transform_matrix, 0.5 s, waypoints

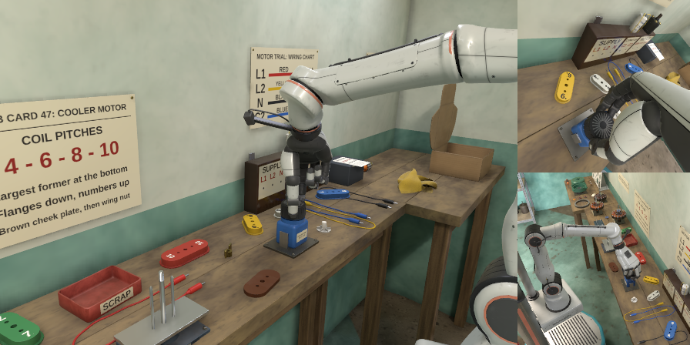R 476 -232 103, -3 13 -99, 16 -98 -13, 49, tips 20 30 176, 34 100 178, 9 100 177, -14 58 85, -30 58 77. Camera 267 637 448, 31 -91 -29, -94 -33 2
matrix: 0.987 0.159 -0.028 0.476 0.161 -0.979 0.126 -0.232 -0.007 -0.128 -0.992 0.103; gripper: 0.049; thumb: 0.020 0.030 0.176; index: 0.034 0.100 0.178; middle: 0.009 0.100 0.177; ring: -0.014 0.058 0.085; little: -0.030 0.058 0.077

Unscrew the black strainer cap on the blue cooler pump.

matrix: 0.652 0.754 -0.087 0.477 0.758 -0.646 0.083 -0.231 0.006 -0.120 -0.993 0.105; gripper: 0.034; thumb: 0.025 0.072 0.163; index: 0.031 0.075 0.172; middle: 0.008 0.079 0.170; ring: -0.014 0.059 0.080; little: -0.031 0.059 0.073
